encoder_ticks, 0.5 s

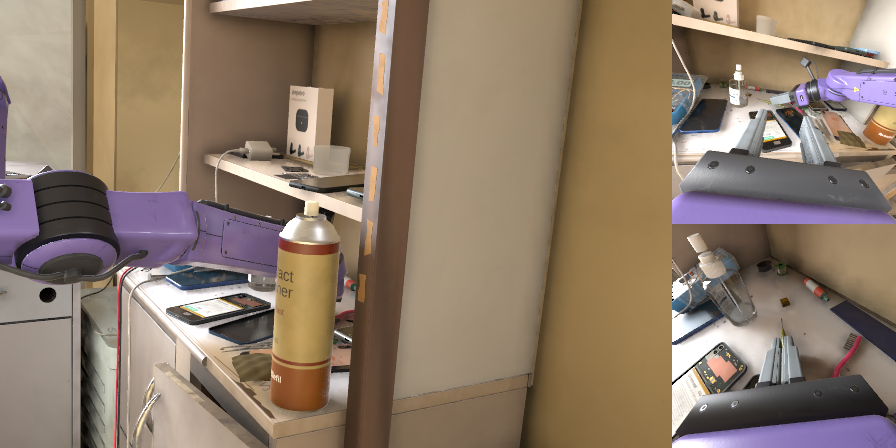R joints 91 0 46 25 27 -50 112, 761 13 19, 40 77 -50, 89 -46 1, 4. L joints 130 14 42 134 -20 102 108, 508 38 102, 98 -18 -9, -18 -98 -1, 47. Torso joints 484. Camera 237 -937 350, 50 84 -19, 86 -50 7
3087,2053,2575,2333,2358,1480,3320,4,3523,2203,2524,3568,1826,3206,3280,47,484

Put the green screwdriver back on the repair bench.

3099,2075,2591,2374,2366,1503,3287,39,3523,2203,2525,3569,1827,3205,3280,47,484
